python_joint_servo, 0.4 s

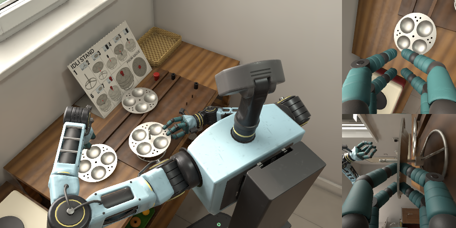R joints 24 37 -58 93 -32 40 -112, 412 40 87, 9 100 3, 1 2 -100, 0, tips 19 -6 130, 19 7 130, -19 6 130, -19 -6 130. L joints 29 108 -21 126 -85 69 -105, 426 387 249, 39 3 -92, -66 -69 -30, 6, tips 19 11 131, 19 -11 131, -19 -11 131, -19 11 131. Torso joints 685. Base. Camera -296 444 1127, 57 -34 -75, -52 -86 0
right.servo_j([0.420, 0.646, -1.018, 1.632, -0.565, 0.702, -1.947])
right.gripper.move(0.000)
right.move_thumb(0.019, -0.006, 0.130)
right.move_index(0.019, 0.007, 0.130)
right.move_middle(-0.019, 0.006, 0.130)
right.move_ring(-0.019, -0.006, 0.130)
left.servo_j([0.514, 1.880, -0.360, 2.202, -1.484, 1.212, -1.832])
left.gripper.move(0.006)
left.move_thumb(0.019, 0.011, 0.131)
left.move_index(0.019, -0.011, 0.131)
left.move_middle(-0.019, -0.011, 0.131)
left.move_ring(-0.019, 0.011, 0.131)
torso.move(0.685)
base.move(0.000, 0.000, 0.000)

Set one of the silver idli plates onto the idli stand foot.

right.servo_j([0.406, 0.611, -1.025, 1.556, -0.579, 0.730, -1.984])
right.move_thumb(0.019, 0.015, 0.117)
right.move_index(0.019, -0.026, 0.107)
right.move_middle(-0.019, -0.027, 0.106)
right.move_ring(-0.019, 0.026, 0.106)
left.move_thumb(0.019, 0.012, 0.131)
base.move(0.000, 0.000, -0.001)
